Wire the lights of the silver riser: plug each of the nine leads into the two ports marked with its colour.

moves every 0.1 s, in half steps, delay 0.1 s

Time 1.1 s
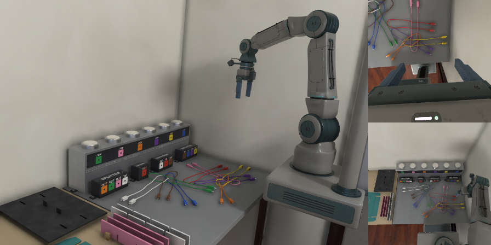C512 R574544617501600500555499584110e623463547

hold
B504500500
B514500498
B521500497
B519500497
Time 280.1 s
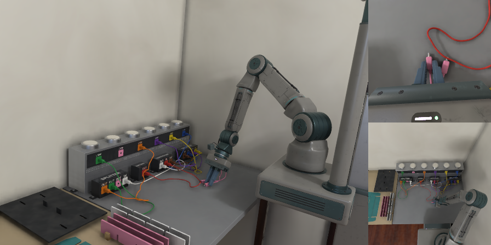C512 R538640572464586465431501572012e588507609

R496472491e491466470
R496458473501502502500e492454460
R490452446500504500500
R483454422500506500500
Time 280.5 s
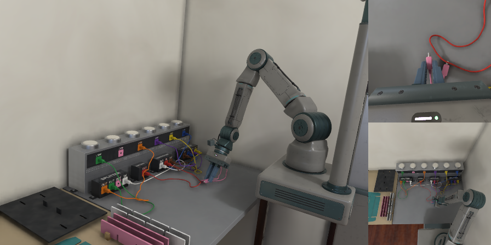C512 R537633569463586466432500573012e586501603

R478458404500506500500
R476460393500506500500
R475460391500508500500
R474460397500510500500
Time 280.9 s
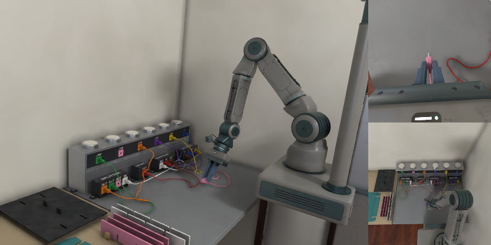C512 R532625548462587467435500576012e576490584

R462460415500518500500
R444462439498530501500
R426464466498544501500
R412468487498556501500
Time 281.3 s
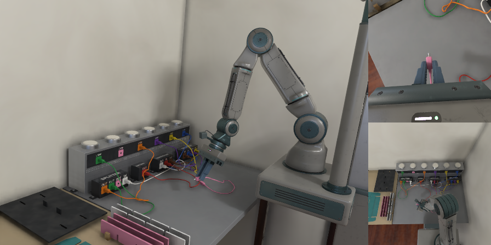C512 R523617533457587474449500586012e572482561

R401472500500562500500
R394480504500564500500
R390488505500562500500
R387496504500560500500
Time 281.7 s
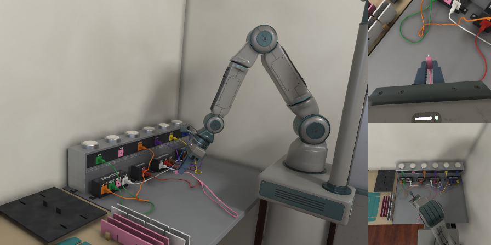C512 R502612533451587495491500600012e569480542

R387508504500558500500
R389520503501556502500
R393534502501548502500
R405550502501540502500
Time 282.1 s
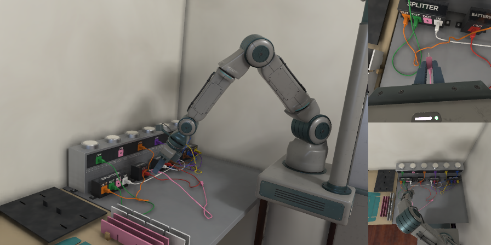C512 R478614533453587515531501595012e560491516

R420562506500534500500
R433566509500526500500
R451556509503518501500
R470542509503510501500
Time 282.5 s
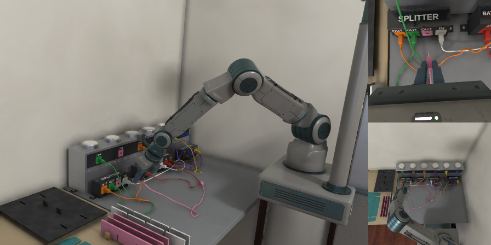C512 R462626534457587525552501586012e550513501

R483522504500506500500
R493510504
hold
hold
